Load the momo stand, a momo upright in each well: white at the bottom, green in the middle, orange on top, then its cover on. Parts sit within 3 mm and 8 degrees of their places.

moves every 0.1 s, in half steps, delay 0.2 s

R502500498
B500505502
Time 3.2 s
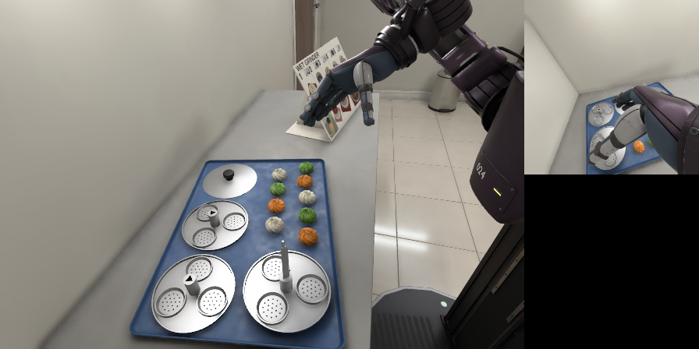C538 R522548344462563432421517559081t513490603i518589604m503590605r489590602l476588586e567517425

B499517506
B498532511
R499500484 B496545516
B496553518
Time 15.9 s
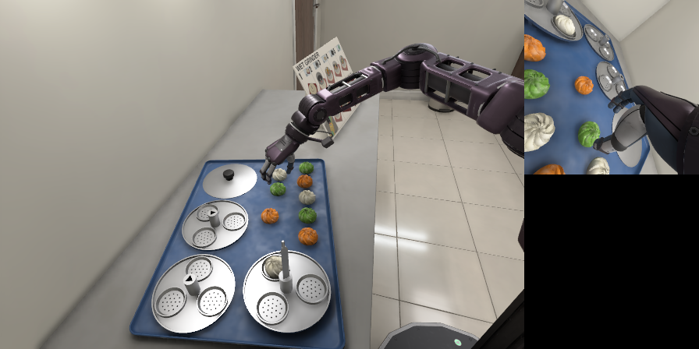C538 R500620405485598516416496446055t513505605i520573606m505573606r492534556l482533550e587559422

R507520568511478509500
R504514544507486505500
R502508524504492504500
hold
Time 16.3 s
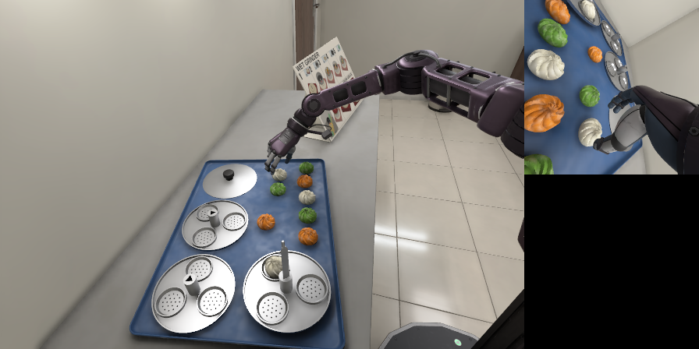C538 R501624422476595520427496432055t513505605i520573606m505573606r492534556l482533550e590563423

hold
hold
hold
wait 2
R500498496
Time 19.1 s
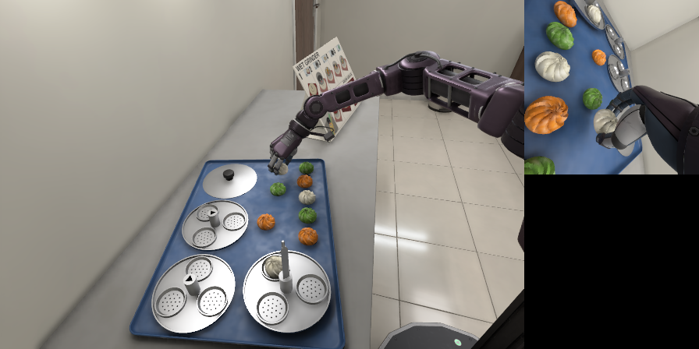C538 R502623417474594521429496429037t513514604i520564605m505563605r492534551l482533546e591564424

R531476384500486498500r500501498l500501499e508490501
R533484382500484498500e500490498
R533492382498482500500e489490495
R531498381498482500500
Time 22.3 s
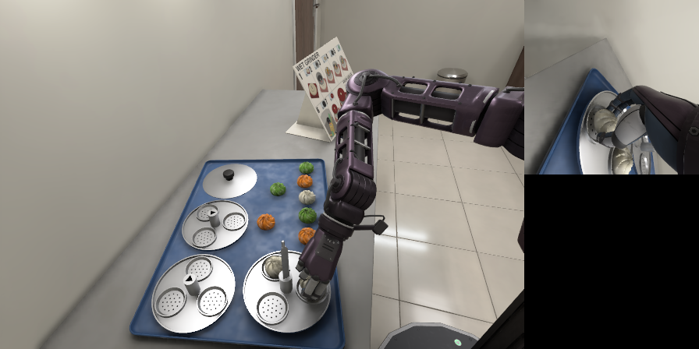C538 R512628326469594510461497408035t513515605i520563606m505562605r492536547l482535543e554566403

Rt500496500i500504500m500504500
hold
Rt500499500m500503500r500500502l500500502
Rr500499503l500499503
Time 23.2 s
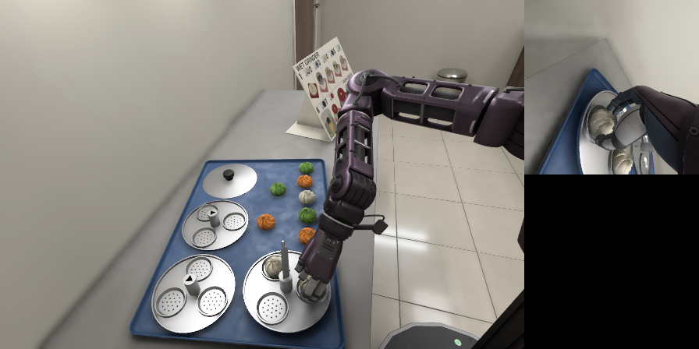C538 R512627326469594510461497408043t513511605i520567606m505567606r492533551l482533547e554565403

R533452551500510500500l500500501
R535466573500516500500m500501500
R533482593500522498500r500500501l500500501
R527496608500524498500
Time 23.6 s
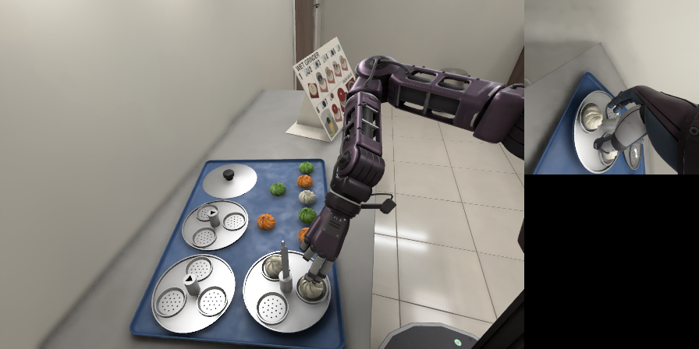C538 R517616334469594511457496410055t512506605i520574606m505573606r492534555l482533549e565559412

R517508615500526498500e607510548
R507516616500528498500e600512537
R499520617500528498500
R493524615500524498500
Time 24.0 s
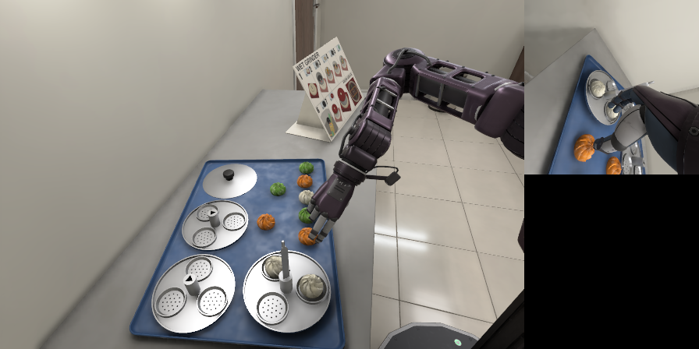C538 R521616353471595515444496417056t512505605i520574606m505573606r492534555l482533550e582560421

R491526613502518498500
R488524608502512500500
R489522595
R493518575
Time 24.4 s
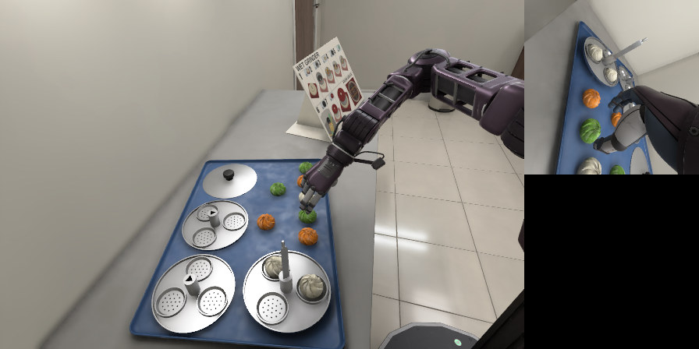C538 R520620378476595519431496428056t512505605i520574606m505573606r492534555l482533550e598564425

R497514551
R499506526
hold
R500500500
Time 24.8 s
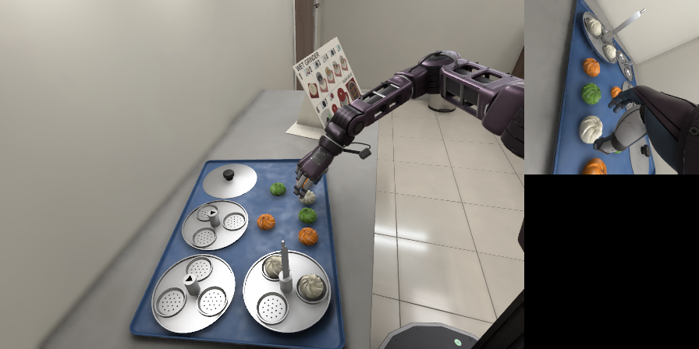C538 R519624394476595520429496430056t512505605i520574606m505573606r492534555l482533550e604566426

hold
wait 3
R500500496
hold
R500500496
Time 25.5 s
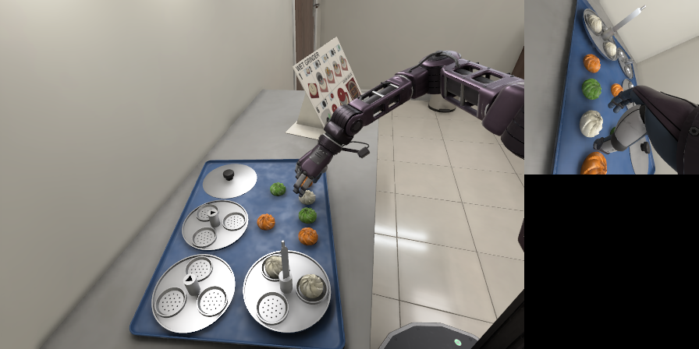C538 R519625396476595520429497430056t512505605i520574606m505573606r492534555l482533550e605566426

hold
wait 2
R500514498
R500530498
R500540498
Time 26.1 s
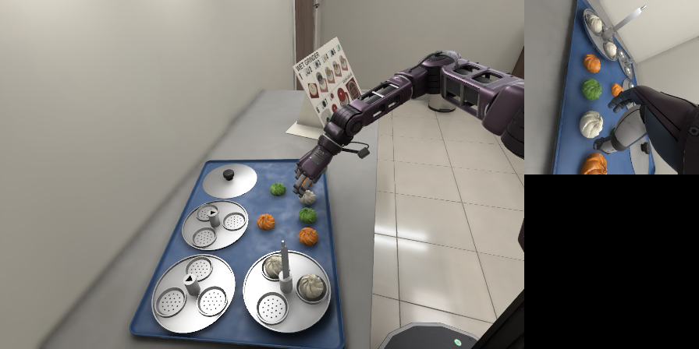C538 R519625395476595520429497430056t512505605i520574606m505573606r492534555l482533550e604566426

R500538496t500505500i500495500m500494500
R502526498t500511500i500489500m500488500
R502510498t500511500m500488500
R500502498t500511500i500489500m500488500
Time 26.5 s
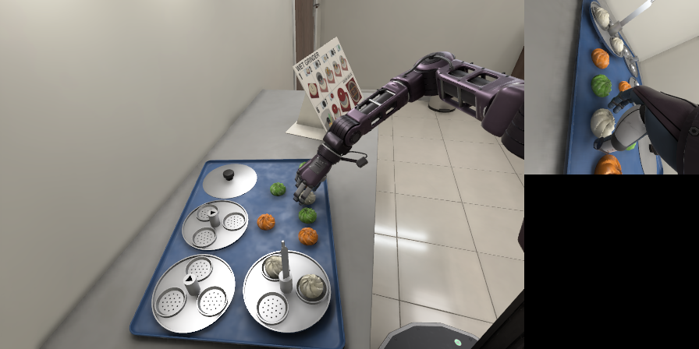C538 R519633395476595520429497430051t513507605i520572606m505571606r492534555l482533550e602566425

Rt500501499i500499499m500499499
Rt501507499i500498499m500498498r500500499l500500499
Rt501510498m500498498r500500497l501500498
Rt501509499
R502494496t501510499i499495500m500495499l501500498
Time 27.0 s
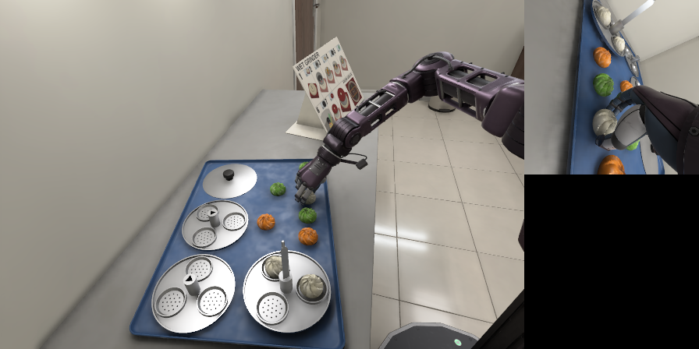C538 R519633395476595520429497430041t512511604i520565605m505564605r492534555l482533550e602566425

R500484496m500494499r500500498l500500498
R493466491500502500500t500508499r500500498l500500498
R482448478500506500500i500495499r500500498l500500498
R468438461500510500500
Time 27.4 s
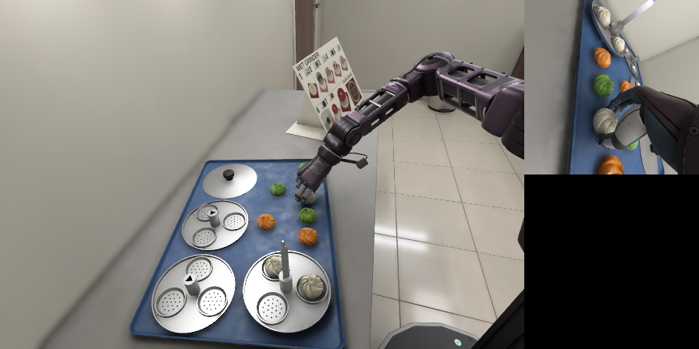C538 R519631395476595520429497430038t513513604i520565606m505564605r492534552l483533547e602566425

R454434442500514500500t500509499r499500498l500500498
R445436427500518500500
R440442419500522500500e409464477
R439448413500524500500r500501498l500501499e403458469
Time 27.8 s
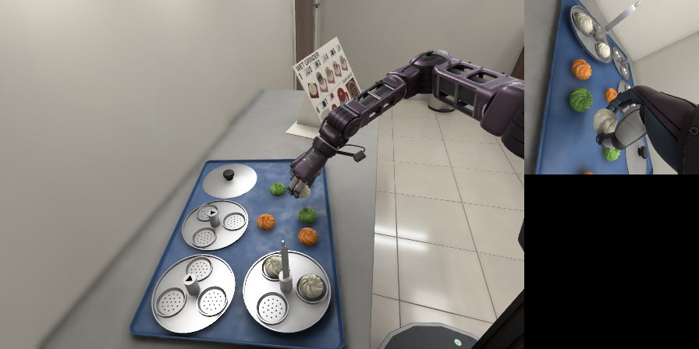C538 R511619386478595522423497436037t513514604i520564605m505563605r492534550l482533545e592563424

R441452411500524500500e397458456
R443460407500524500500
R443462405500524502500
R446468403500522502500
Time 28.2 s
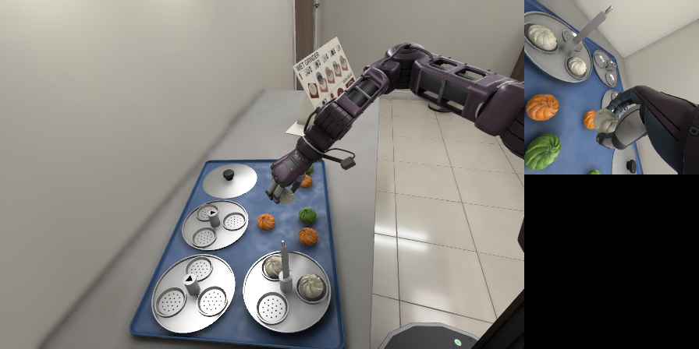C538 R501610372482595525415497447036t513514604i520563605m505562605r492534548l482534544e576557418

R448474399500522500500t500509499i500495500m500495499r500501499l500501499
R452480394500522500500
R457486392500520502500e420482401
R468496395500516502500e435488406
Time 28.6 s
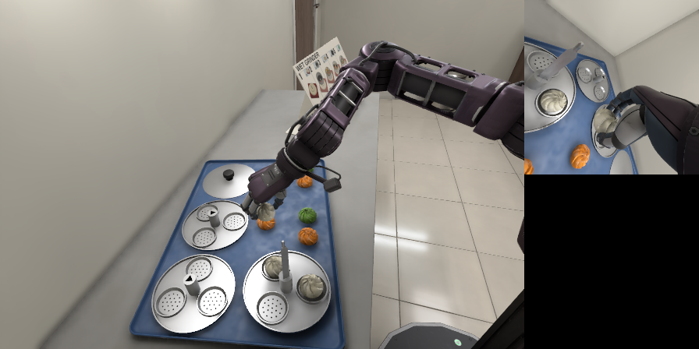C538 R489603352486595528408497462036t513515604i520563605m505562605r492535548l482534543e556551403

R478506398500512502500e444486401
R491520408500508500500e460488415
R505530423e471494430
R520542442e481496448
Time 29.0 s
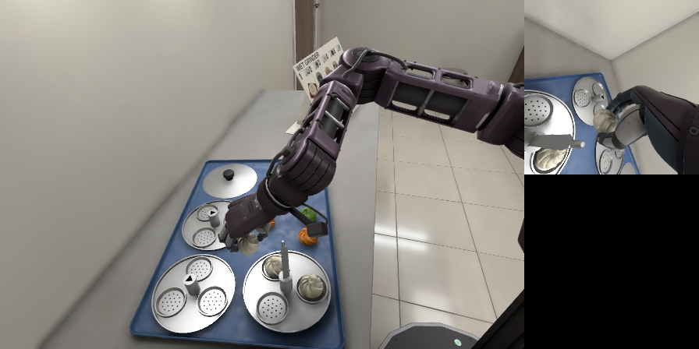C538 R482603331489595529404497474035t512515604i520563606m505562605r492535547l482535543e541548383

R534556459e487506465
R542564474e490520483
R541568486e491534493
R532558495e494534501
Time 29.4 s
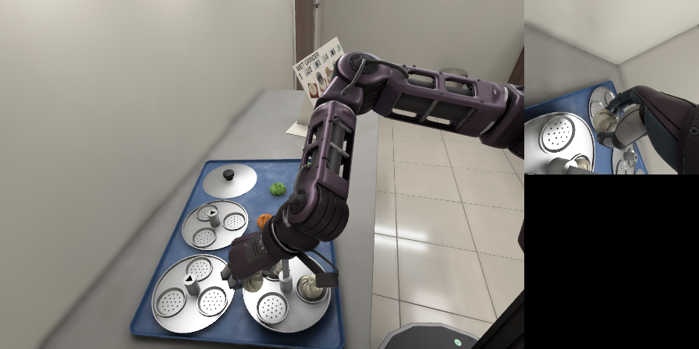C538 R485611318490595530403497475035t512515604i520562605m505562605r492535547l482535543e536548371

R520544500e496526500
R510524499
hold
R502500498
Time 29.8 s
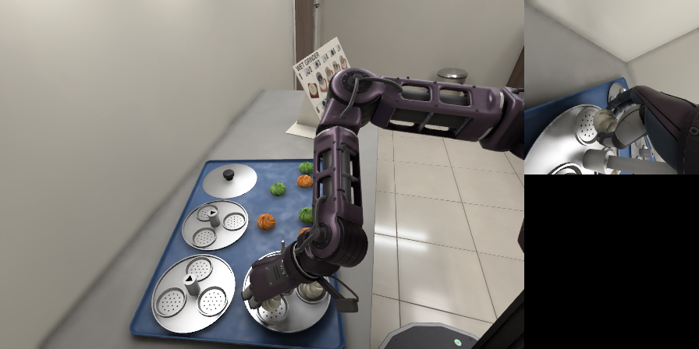C538 R491624317490595529403497475035t512515604i520562605m505562605r492535547l482535543e535555370

hold
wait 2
Rt502509499i499496499r500501500
R502498500
hold
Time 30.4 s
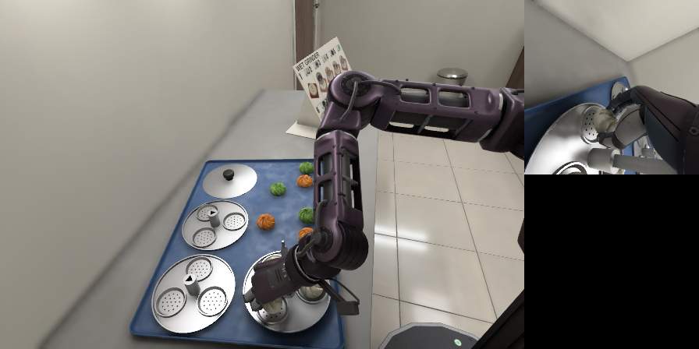C538 R491625317490595529403497475034t512515604i520562605m505562605r492535547l482535543e535555370

hold
hold
R502506498
R502512498t499508498
R502516498
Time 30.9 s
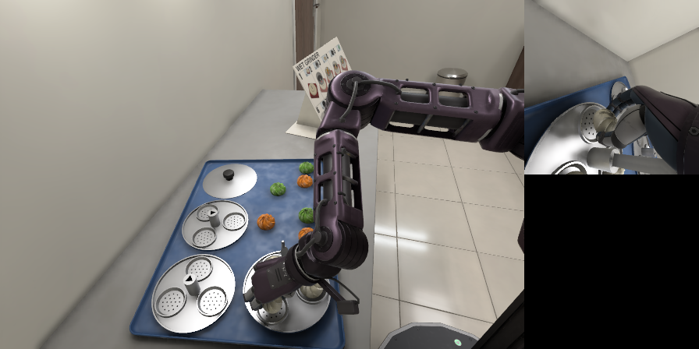C538 R491625317490595529403497475034t514515605i520563605m505561605r492536547l482535543e535555370

R502516498t499506499i500497500m500497500
R502510498t500502500i500499500m500499500
R502504500t501499500i500501500m500501500
Rt501497501i500503500m500503500
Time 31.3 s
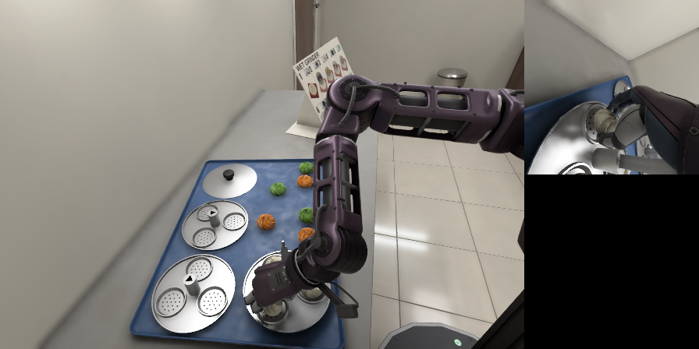C538 R491628317490595529403497475035t513515604i520563605m505562605r492536547l482535543e535557369

R502500498t501497500i500504500m500504500
hold
Rt500499500m500503500r500500501l500500501
Rt499500500r500498505l501498505
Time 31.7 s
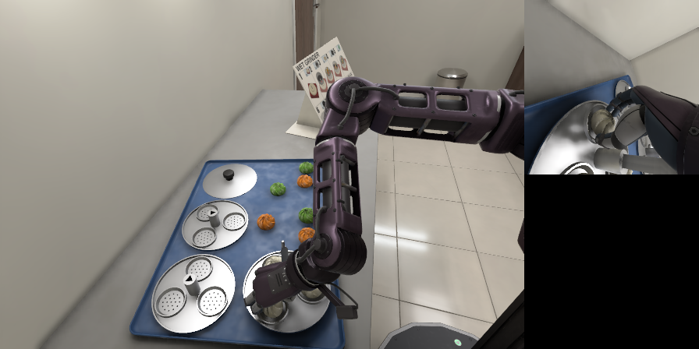C538 R491628317490595529403497475040t514512605i520565605m506564605r492536547l482535543e535557370

R502500500r500499504l500499504
R502502502l501498504
R502502504t499512500i500489500m500489500r500499505l500499504
Rt500503500i500499500m500498500r500499504
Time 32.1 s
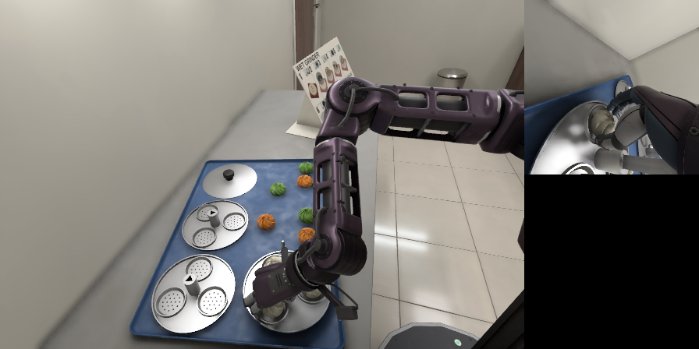C538 R491628317490595529403497475043t513511605i520567605m506567605r492535551l482534546e535557370

R502498500r500499502l500500501
Rm500503499
Rt501503499i500497499m500499499
R502498498r500500499
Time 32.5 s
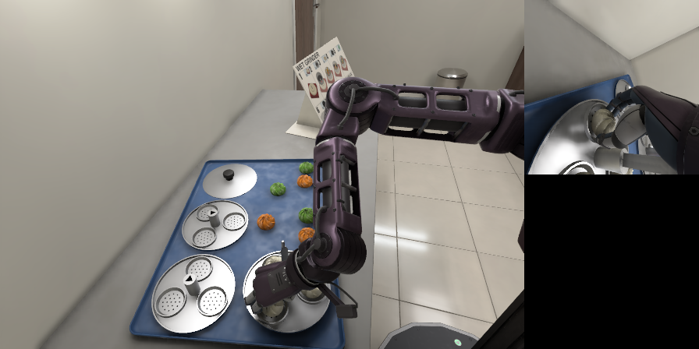C538 R491629318490595529403497475040t513513605i520566606m506565606r492534554l482533549e535558370

Rl500500499
R502496498t500503500
Ri499498500
R502496498
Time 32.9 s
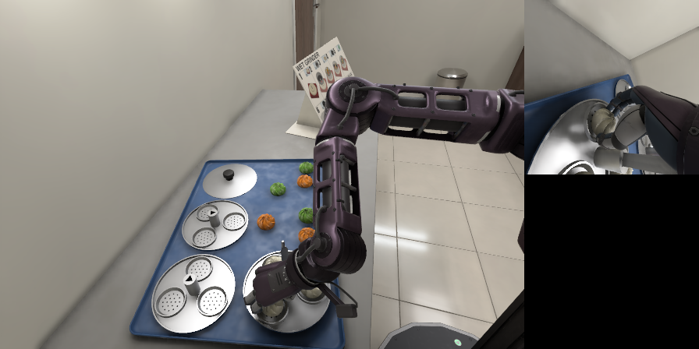C538 R491629318490595529403497475039t513513604i520565605m506564605r492534554l482533549e535558370

hold
R502496498
hold
R501498494
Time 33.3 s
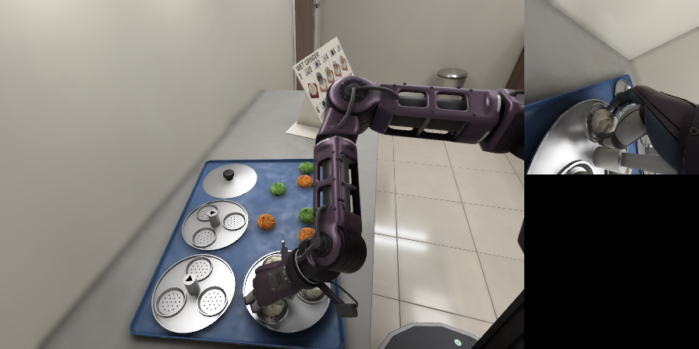C538 R491628318490595529403497475038t513514604i520565605m506564605r492534553l482533548e535557370

hold
hold
R502500498t500501500i500499500
R502502498t501500500i500501500
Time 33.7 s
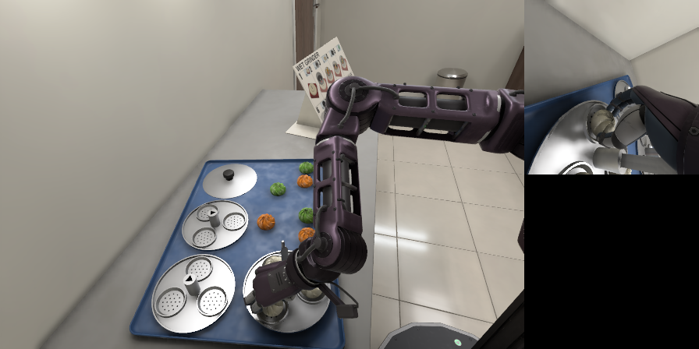C538 R491628317490595529403497475037t513515604i520565605m506564605r492534553l482533548e535557370

Rt500498500i500502500m500502500
Ri500502500
Rt500498500m500503500
Rt500498500r500500501l500500501
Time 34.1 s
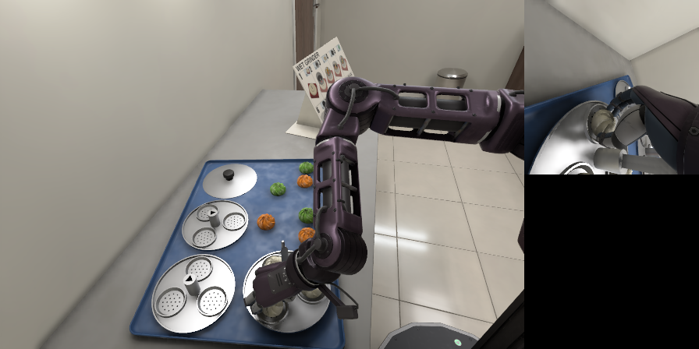C538 R491628317490595529403497475038t513514604i520566605m506564605r492534553l482533548e535557370

hold
Rr500500502
R500502500l501500501
R500502502t500506500i500494500m500495500
Rt500502500i500499500m500498500
Rt500502500m499500500r500500499
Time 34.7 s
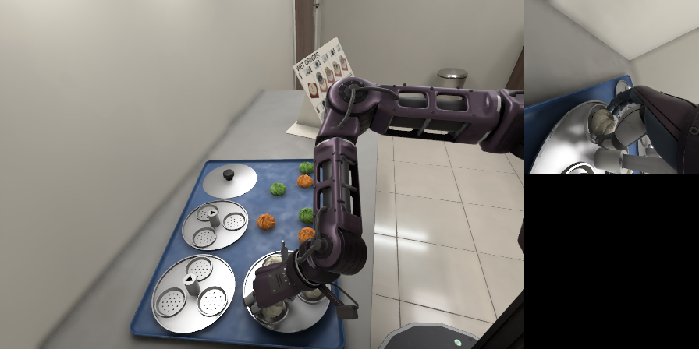C538 R491628317490595529403497475043t513512604i520567605m506567605r492534555l482533549e535558370

Rm500502500l500500499
R502498500t500503500i500498500m500501500r500500498
Rm500499500
hold
R502496498
hold
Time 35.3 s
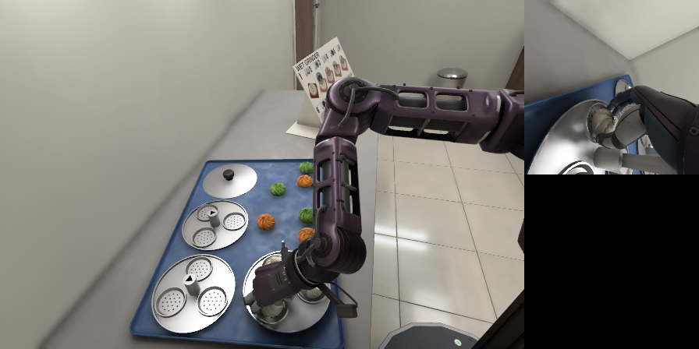C538 R491628318490595529403497475040t513514605i520566605m505565605r492534554l482533549e535558370

R502496498
Ri500498500l500501499
R502498496
R503498494
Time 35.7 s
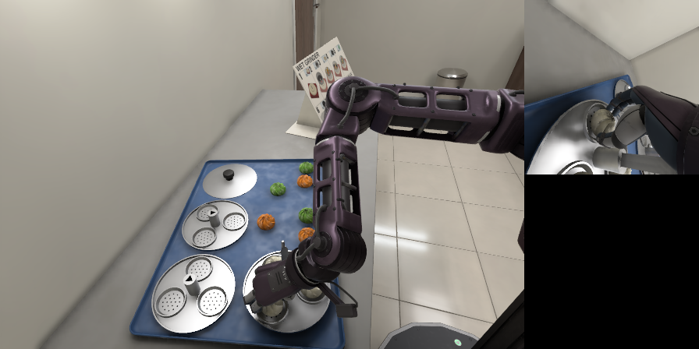C538 R491628318490595529403497475038t513514605i520566605m505565605r492534553l482533549e535557370

Rt500502500m500499500
R502500496
R502502498t500501500m500500501l500500501
Rt500498500i500501500m500502500r500500501
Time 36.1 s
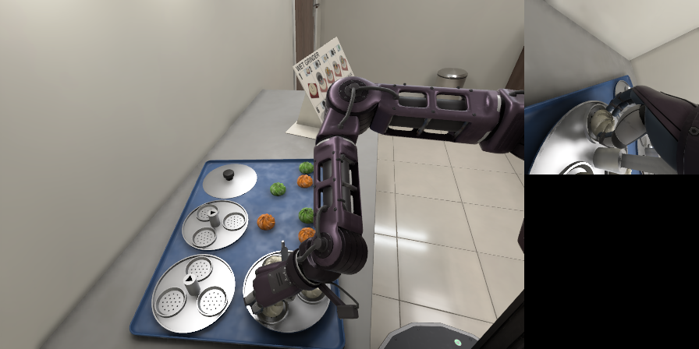C538 R492628317490595529403497475037t512515605i520565605m505564605r492534553l482534548e535557370

Rt500496500i500502500m500503500r500500502
Ri500502500l500500501
Ri500502500
Rl500499501
hold
